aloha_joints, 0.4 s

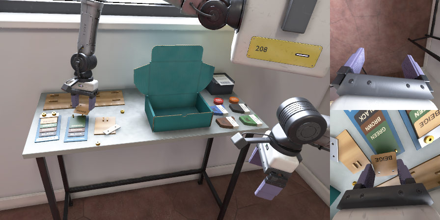R joints -12 108 -66 99 9 8 83, 175 -673 860, 21 0 -98, 9 -100 2, 56. L joints 54 13 -68 104 -121 99 -7, 443 -37 963, 2 -16 -99, -100 -9 0, 94. Torso joints 395. Base. Camera 900 -199 1395, -82 -16 -54, -25 97 8
[0.950, 0.232, -1.180, 1.808, -2.117, 1.734, -0.117, 1.00, -0.205, 1.893, -1.160, 1.733, 0.162, 0.133, 1.442, 0.60, 0.395, 0.000, 0.000, 0.000]

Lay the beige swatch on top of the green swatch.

[0.950, 0.232, -1.179, 1.808, -2.116, 1.734, -0.117, 1.00, -0.153, 1.811, -1.121, 1.569, 0.012, 0.351, 1.245, 0.47, 0.395, 0.000, 0.000, 0.000]
